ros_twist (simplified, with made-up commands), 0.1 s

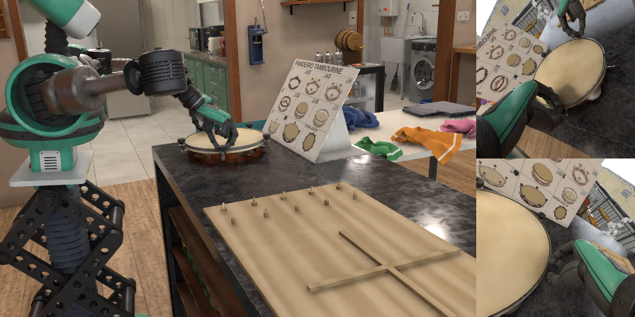R 462 -35 66, 4 0 -100, 98 -21 4, 17, tips 15 31 124, 24 62 125, 6 64 125, -10 42 56, -22 42 51. L 436 239 65, 2 -2 -100, -71 70 -3, 16, tips 16 -31 124, 24 -63 126, 6 -61 124, -10 -41 57, -22 -41 51. Base. Camera 258 -1365 444, 18 94 -30, 98 -20 -6

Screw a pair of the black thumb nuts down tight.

right_twist: {linear: {x: 0.000, y: -0.001, z: 0.005}, angular: {x: 0.02, y: -0.04, z: -1.64}}
right_gripper: {position: 0.002}
right_thumb: {thumb_x: 0.000, thumb_y: 0.000, thumb_z: 0.000}
right_index: {index_x: 0.000, index_y: 0.000, index_z: 0.000}
right_middle: {middle_x: 0.000, middle_y: 0.000, middle_z: 0.000}
right_ring: {ring_x: 0.000, ring_y: 0.000, ring_z: 0.000}
right_little: {little_x: 0.000, little_y: 0.000, little_z: 0.000}
left_twist: {linear: {x: 0.001, y: 0.004, z: -0.001}, angular: {x: 0.06, y: 0.06, z: -1.62}}
left_gripper: {position: 0.001}
left_thumb: {thumb_x: 0.000, thumb_y: 0.000, thumb_z: 0.000}
left_index: {index_x: 0.000, index_y: 0.000, index_z: 0.000}
left_middle: {middle_x: 0.000, middle_y: 0.000, middle_z: 0.000}
left_ring: {ring_x: -0.009, ring_y: -0.015, ring_z: -0.012}
left_little: {little_x: 0.000, little_y: 0.000, little_z: 0.000}
cmd_vel: {linear: {x: 0.000, y: 0.000}, angular: {z: 0.00}}
